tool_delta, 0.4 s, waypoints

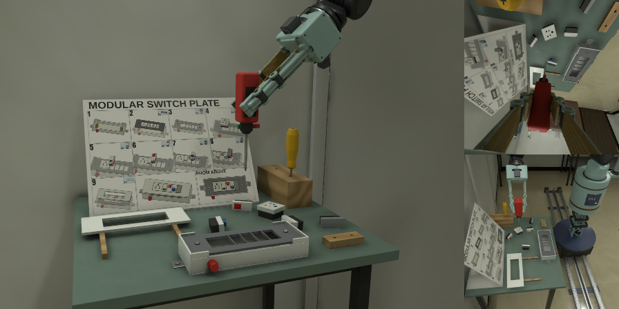R 34 71 919, -67 70 -24, 35 1 -94, 41. Camera 344, 0 20 98, 100 -1 0

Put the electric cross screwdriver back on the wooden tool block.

R563394422502500499489
